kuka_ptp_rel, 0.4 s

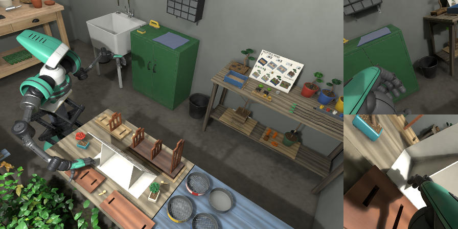R joints 60 73 -43 54 114 -80 -99, 512 -572 871, 23 -10 -97, 39 92 0, 96, tips 15 -36 106, 21 130 107, 4 130 108, -13 131 105, -31 125 84. L joints -2 30 49 133 24 -91 44, 388 532 951, 38 -2 -92, -48 -86 -18, 29, tips 15 -24 124, 21 -69 125, 4 -69 125, -12 -69 122, -28 -72 109. Torso joints 202. Base. Camera 1083 -1204 2112, -7 72 -69, 98 18 9

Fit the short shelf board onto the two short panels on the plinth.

R: PTP_REL {A1 -0.55, A2 -3.33, A3 0.05, A4 -4.04, A5 -0.96, A6 1.51, A7 -3.05}
L: PTP_REL {A1 -0.03, A2 -0.05, A3 0.10, A4 0.03, A5 0.06, A6 0.01, A7 -0.06}
L: GRIP(29.9)
